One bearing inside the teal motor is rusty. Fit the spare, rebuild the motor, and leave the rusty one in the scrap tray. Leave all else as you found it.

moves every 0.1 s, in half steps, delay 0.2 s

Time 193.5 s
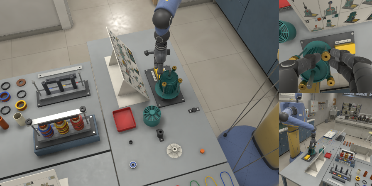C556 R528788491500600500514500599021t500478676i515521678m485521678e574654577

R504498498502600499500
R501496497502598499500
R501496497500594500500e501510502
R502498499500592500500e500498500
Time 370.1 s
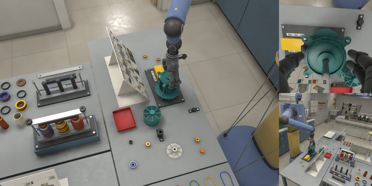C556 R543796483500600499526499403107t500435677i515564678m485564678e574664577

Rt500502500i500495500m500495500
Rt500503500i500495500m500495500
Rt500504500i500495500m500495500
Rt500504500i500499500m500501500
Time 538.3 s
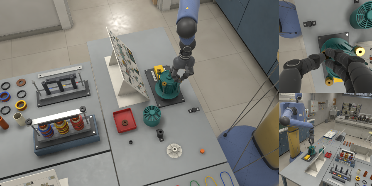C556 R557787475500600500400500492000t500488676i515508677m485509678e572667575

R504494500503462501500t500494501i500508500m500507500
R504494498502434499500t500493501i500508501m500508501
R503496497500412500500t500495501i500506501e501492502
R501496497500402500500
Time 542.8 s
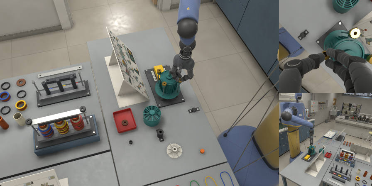C556 R557787475501600500417500555000t500489677i515510678m485509679e569652570

R502500499500602500500t500509495i500493496m500491496
R502500499500602500500m500492496
R501500497501600502500e504518505
R501500497503600501500
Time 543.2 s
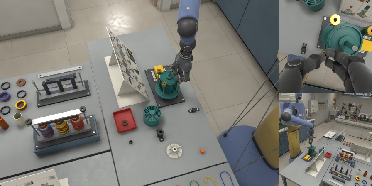C556 R557787475500600500472500596000t500489677i515509678m485509678e570654571

R501500497500600500500e504514505
R501500497500600500500
R502500499501600502500
R502500499501602502500e505514507
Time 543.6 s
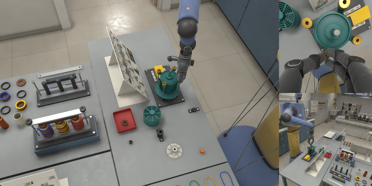C556 R557787475500600500542500591000t500489676i515509678m485509678e570657572

R501500497501602502500
R499500498500602500500
R500500500500600500500
R500500500501598502500e504510505
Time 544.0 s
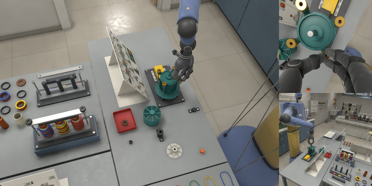C556 R557787475500600500592500539000t500489676i515509678m485509678e571659573

R502500499503600501500
R502500499501602502500e503508503
R500500500501602502500
R500500500501602502500
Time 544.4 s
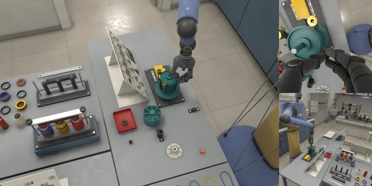C556 R557787475501600500595500470000t500490676i515509678m485509678e571661573

R500500500500600500500e505510507
R500500500500600500500
R500500500503600501500
R502500499503602501500
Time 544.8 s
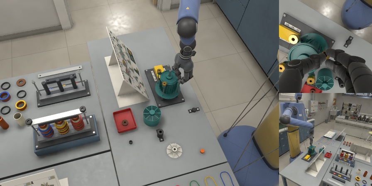C556 R557787475500600499551499414000t500490676i515509678m485510678e572663574

R502500499503600501500e502508506
R500500500501600502500
R500500500501600502500
R500500500500600500500e506510504
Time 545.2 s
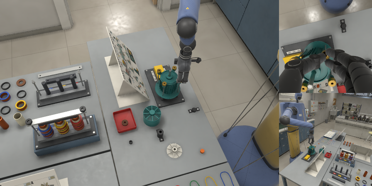C556 R557788475500600500481500402000t500490676i515509678m485509678e572665575

R500500500502600499500
R502500499502600499500
R503500501501600502500e506512509
R503500501501598502500
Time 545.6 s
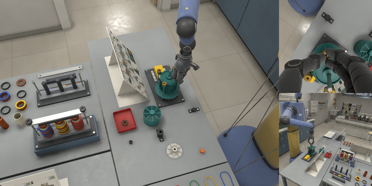C556 R557788475501600500421501439000t500489676i515509677m485509678e572667575

R503500501501568502500
hold
hold
R502500499500500500500
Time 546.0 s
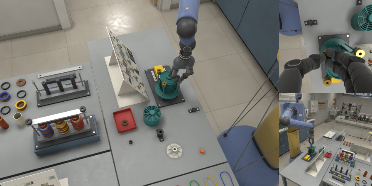C556 R557788475500600500400500492000t500489676i515509677m485509678e573668575

hold
hold
R504498498t500507497i500496498m500495497
R504498498501494502500t500500499i500502500m500501499
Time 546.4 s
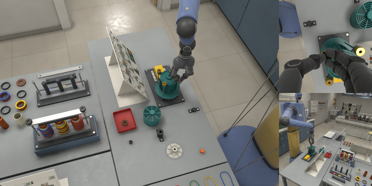C556 R557788475500600500400500493000t500489676i515509677m485509678e573668576

R502496499501482502500t500494500i500507500m500507500
R502496499500466500500t500492501i500508501m500508501e503492501
R504494498500440500500m500507501
R504496498500416500500
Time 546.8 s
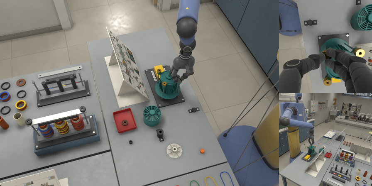C556 R557788475500600500402500480006t500485676i515514677m485513678e573668575

R504500498500404500500t500499500i500501500e500498500
R502496499500402500500
R504496498500400500500e501492502
R503494497500400500500
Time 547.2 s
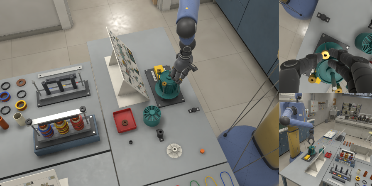C556 R557788475500600500434500425013t500482677i515517678m485517678e572666575

R503496497500400500500e499492498
R504498498500402500500
R502498499500402500500e502490504
R502498499500400500500
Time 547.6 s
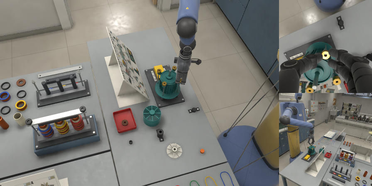C556 R557787475500600500500500400013t500482677i515517678m485517678e572664574

R502496499500400500500
R503496497500400500500
R503498497500402500500e497490499
R503498497500402500500
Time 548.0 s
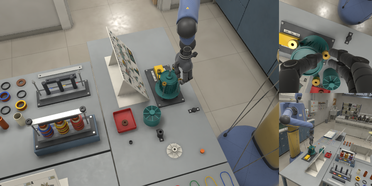C556 R557787475500600500566500425013t500482677i515517678m485517678e571663574

R502496499500400500500e501488502
R504498500500402500500
R502496499498402501500e503492501
R502498499498402501500
